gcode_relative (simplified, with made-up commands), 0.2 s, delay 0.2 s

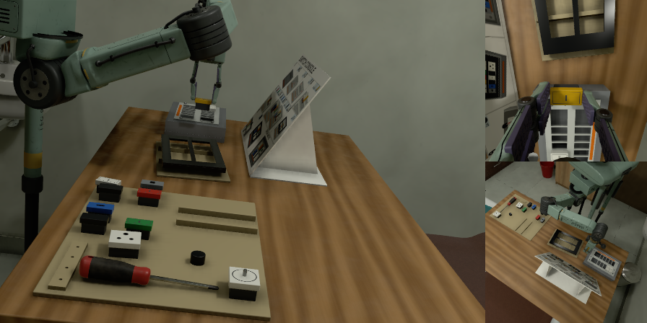R 459 386 138, 0 -1 -100, -96 -29 0, 44. Base. Camera 939 -1144 454, -21 93 -29, 96 26 14

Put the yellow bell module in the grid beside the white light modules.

G91 G1 X-10.9 Y51.2 Z-2.2 A0.0 B0.0 C0.0 S33.0
